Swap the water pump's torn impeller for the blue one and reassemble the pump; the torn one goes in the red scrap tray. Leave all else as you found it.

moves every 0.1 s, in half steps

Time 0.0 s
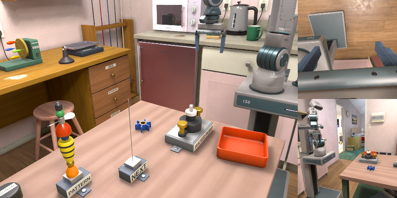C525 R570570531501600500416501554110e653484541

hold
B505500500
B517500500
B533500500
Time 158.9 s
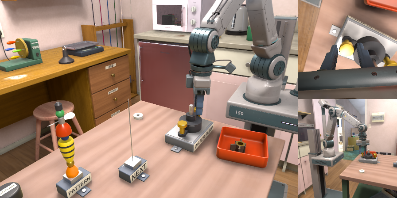C525 R538596426500600500490500400038e592493482

R500500500502394501500
R500500500500432500500
hold
hold
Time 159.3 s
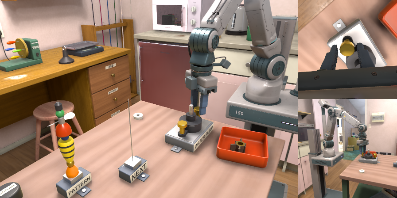C525 R538596426500600500540500408038e591493484

R500500500500500500462
hold
hold
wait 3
R500500500500546500500
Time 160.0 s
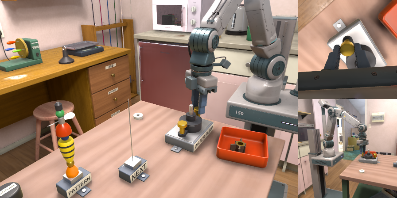C525 R538596427500600500540500408028e591493484

R500500500498590499500
R501500498498608499500
R501500498496610499500
R501500498496612499500
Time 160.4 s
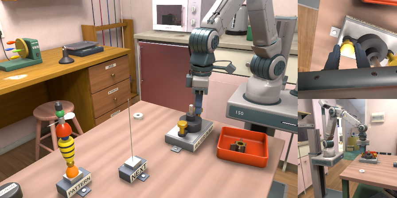C525 R538596427500600501469501405028e593493481

R501500498496610499500
R501500498496610501500
R501500498496610501500
R501500498496610501500
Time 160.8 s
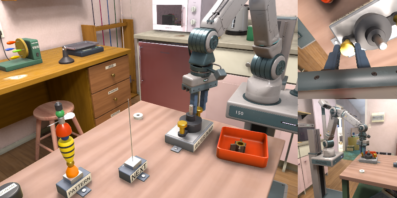C525 R538596427501600501415501448028e595493478

R499500496497610503500
R499500496497610501500
R499500497497610501500
R499500497497610501500
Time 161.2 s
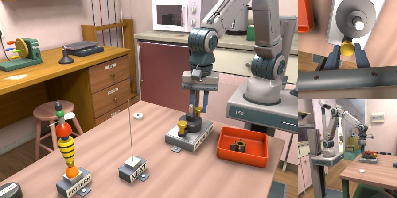C525 R538596427501600501407501536028e597493475

R499500497497610501500
R499500497497612501500
R499500497497612501500
R499500497497610501500
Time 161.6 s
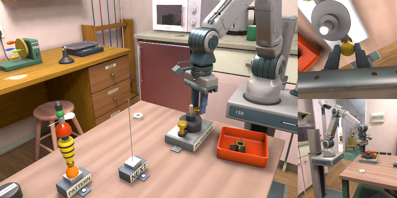C525 R538596427500600500462500593028e600493473

R499500497497610501500
R499500497498610499500
R499500497498610499500
R499500497498610499500
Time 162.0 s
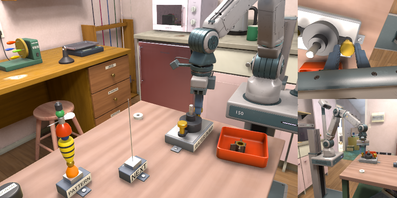C525 R538596427500600501541499591028e602493469

R498500499497610501500
R498502499497610501500
R500502500497608501500
R500502500497586501500
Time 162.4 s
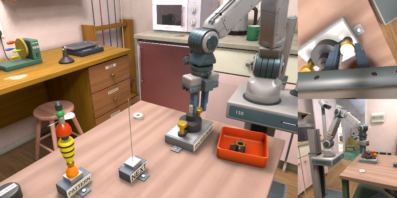C525 R538596426500600500593500536028e605494466

R500502500498560499500
R499502502500534500500
R499502502500514500500
hold
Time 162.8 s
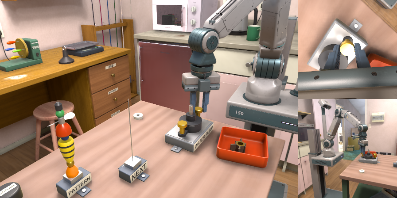C525 R538596426500600500599500510028e606494465

hold
R499502502500504500510
hold
hold
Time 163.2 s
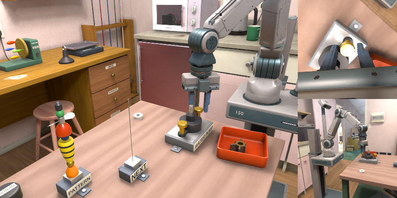C525 R538596427500600500600500509038e606494465

hold
hold
hold
R497480501500496500500
R490462505500490500500
